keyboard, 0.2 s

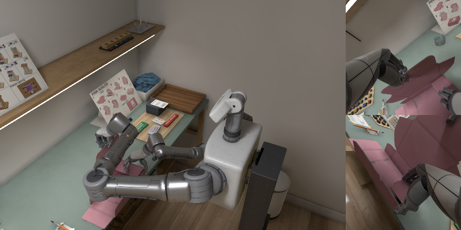R -174 1263 1243, -2 100 0, -100 -2 -1, 87, tips 10 0 134, 25 102 135, 7 104 135, -11 103 131. L -319 1068 1231, -2 100 0, 87 2 -49, 0, tips 17 -41 134, 26 -55 135, 7 -55 135, -11 -54 131. Base. Camera 2171, 1 58 82, 100 -2 0

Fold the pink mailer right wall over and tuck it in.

R> a1 r6 w1 q1 l7 x1 L> a3 w1
